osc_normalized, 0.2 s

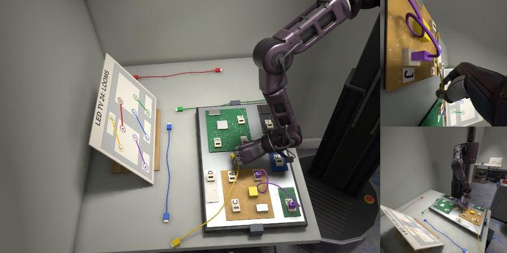R 441 -328 81, -8 -63 -77, 94 -31 16, 2, tips 13 29 104, 13 50 105, 6 37 54, -8 35 48, -18 35 44. Base. Camera 1019 -71 1040, -50 -38 -78, -55 83 -6

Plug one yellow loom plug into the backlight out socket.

[-0.001, 0.001, 0.025, 0.041, 0.005, -0.014, 1.00, 0.000, 0.000, 0.000, 0.000, 0.000, 0.000, 0.000, 0.000, 0.000, 0.000, 0.000, 0.000, 0.000, 0.000, 0.000, 0.000, 0.000, 0.000]
